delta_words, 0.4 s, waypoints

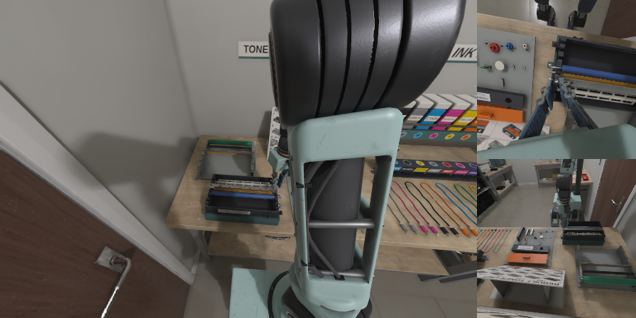R 160 537 396, 1 100 0, -94 1 -34, 15. Base. Camera 1562, 0 70 71, 100 0 0

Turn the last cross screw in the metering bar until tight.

R down 1 tipnear 1 ccw 55 B500500500
